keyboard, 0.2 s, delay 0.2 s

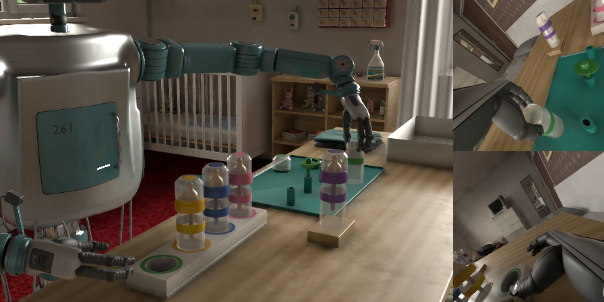R -197 407 854, 75 26 61, 63 0 -77, 73, tips 15 3 124, 21 91 126, 4 90 126. L 353 373 1472, 0 100 0, -38 0 93, 42, tips 15 -16 124, 21 -74 125, 4 -73 125. Base. Camera 1291, 0 25 97, 100 1 0

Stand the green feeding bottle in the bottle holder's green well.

L> r4 x18 thumb 0 -4 -1 index 1 2 -1 middle 0 2 0
